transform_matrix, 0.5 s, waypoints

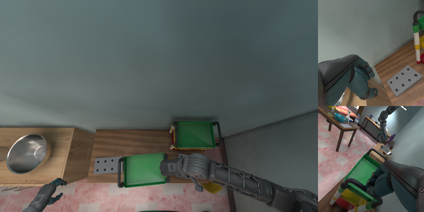R 160 -44 412, 1 0 -100, -10 100 0, 0, tips 15 43 124, 23 50 125, 6 50 124, -10 40 65. L 58 498 367, 0 0 -100, -100 0 0, 30, tips 15 -24 124, 24 -70 125, 6 -69 125, -10 -41 66. Base. Head 0 69. Camera 216 0 1144, 36 0 -93, 0 -100 0
right matrix: -0.995 -0.096 0.010 0.160 -0.096 0.995 0.003 -0.044 -0.010 0.002 -1.000 0.412; gripper: 0.000; thumb: 0.015 0.043 0.124; index: 0.023 0.050 0.125; middle: 0.006 0.050 0.124; ring: -0.010 0.040 0.065
left matrix: -0.005 -1.000 -0.004 0.058 -1.000 0.005 -0.004 0.498 0.004 0.004 -1.000 0.367; gripper: 0.030; thumb: 0.015 -0.024 0.124; index: 0.024 -0.070 0.125; middle: 0.006 -0.069 0.125; ring: -0.010 -0.041 0.066
base: 0.000 0.000 0.000
head: 0.001 1.200

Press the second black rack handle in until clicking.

right matrix: -0.995 -0.096 0.009 0.158 -0.096 0.995 0.002 -0.050 -0.009 0.001 -1.000 0.388; thumb: 0.015 0.048 0.122; index: 0.022 0.046 0.124; middle: 0.006 0.047 0.124; ring: -0.010 0.041 0.060
left thumb: 0.015 -0.025 0.124
head: -0.002 1.200
